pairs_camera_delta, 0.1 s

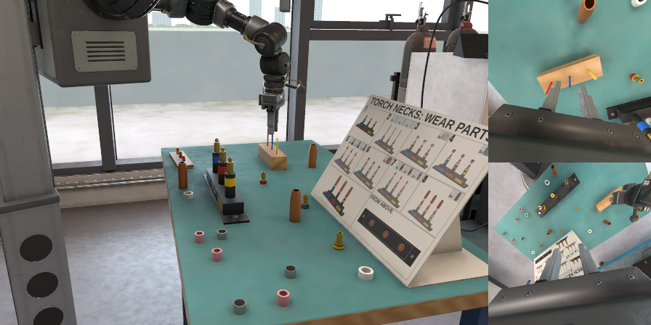R 96 -365 939, 0 95 31, 20 -30 93, 34. L 92 -108 1299, -1 95 31, -33 29 -90, 34. Base. Camera 414, 1 -95 -31

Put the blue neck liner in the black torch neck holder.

R: position x=+0 y=+0 z=+0 | L: position x=+1 y=+11 z=+5 rotation rx=+0.0 ry=+0.0 rz=+0.0 | base forward=+0 left=+0 turn_left=+0.0
